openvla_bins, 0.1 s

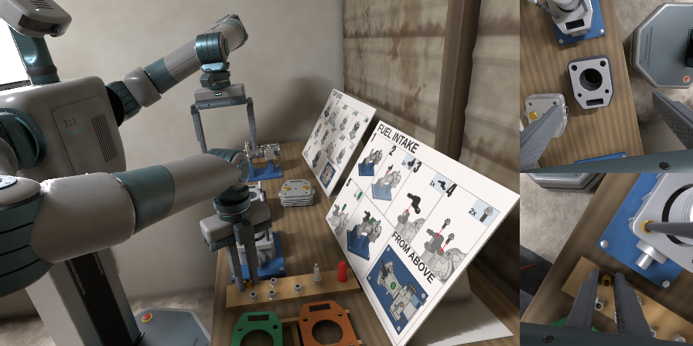R -27 227 668, 13 91 40, 87 -29 39, 22. L -85 -70 877, 13 91 39, -99 11 6, 128. Base. Camera 493, -13 -91 -39

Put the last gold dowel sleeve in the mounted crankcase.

128 128 128 128 128 128 2 128 128 128 128 128 128 255 128 128 128
